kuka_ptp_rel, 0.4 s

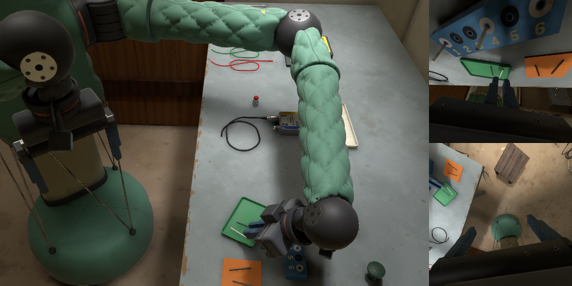R joints 111 34 -86 112 -68 98 -100, 640 -39 282, 0 0 -100, 0 -100 0, 110. L joints 96 40 -103 82 131 -103 61, 783 219 45, -63 -20 -75, 31 -95 0, 11. Torso joints 494. Camera 1074 -87 713, -58 41 -70, 58 81 0

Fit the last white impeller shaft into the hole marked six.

R: PTP_REL {A1 0.12, A2 -0.07, A3 0.08, A4 -0.18, A5 0.14, A6 0.13, A7 -0.07}
L: PTP_REL {A1 -0.51, A2 0.90, A3 -1.19, A4 2.41, A5 -0.23, A6 2.48, A7 0.59}
SET_torso({t1 -2.4})
